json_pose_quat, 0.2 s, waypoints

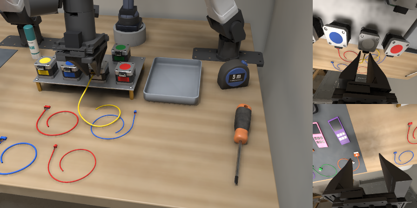R 397 -296 115, -3 3 -100, 4 100 2, 75. L 304 -12 76, 17 0 -98, 1 100 0, 23. Camera 874 232 463, -77 -13 -63, -16 99 -1
{"right": {"position": [0.397, -0.296, 0.115], "rotation": [0.015, -0.018, -1.000, -0.012], "gripper": 0.075}, "left": {"position": [0.304, -0.012, 0.076], "rotation": [0.087, 0.004, 0.996, -0.001], "gripper": 0.023}}

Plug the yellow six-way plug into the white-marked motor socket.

{"left": {"gripper": 0.018}}
